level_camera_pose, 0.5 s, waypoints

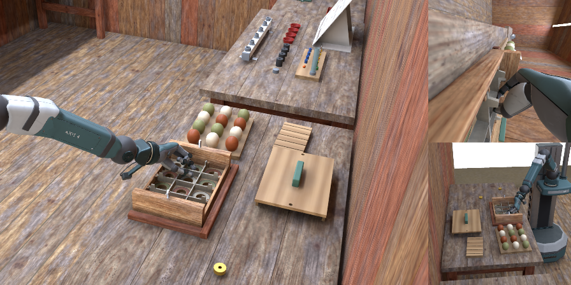R -21 823 1134, 78 62 -10, 23 -15 96, 5, tips 14 32 124, 15 61 125, 6 44 68. Base. Camera 858, 3 54 84, 100 -6 0
R495706533578562490523485596005t500500500i500500500m500500500 B500500500

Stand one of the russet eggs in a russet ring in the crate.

R495678533578562490523485596004t500499500m500500506
